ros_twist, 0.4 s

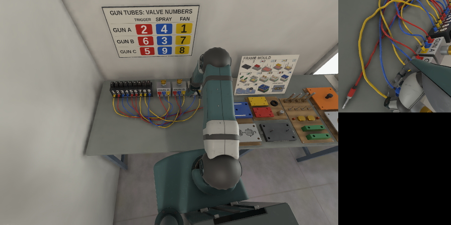R 622 -147 88, 14 -64 -76, 35 74 -57, 13, tips 17 27 107, 17 66 108, 6 43 74. Base. Head -10 59. Camera 6 162 948, 51 -9 -86, -17 -98 0

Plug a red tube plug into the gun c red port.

twist: {linear: {x: -0.038, y: -0.049, z: -0.009}, angular: {x: 0.26, y: -0.49, z: -0.91}}
gripper: {position: 0.013}
thumb: {thumb_x: 0.000, thumb_y: 0.000, thumb_z: 0.000}
index: {index_x: 0.000, index_y: 0.000, index_z: 0.000}
middle: {middle_x: 0.000, middle_y: 0.000, middle_z: 0.000}
cmd_vel: {linear: {x: 0.000, y: 0.000}, angular: {z: 0.000}}
head: {pan: 0.00, tilt: 0.00}
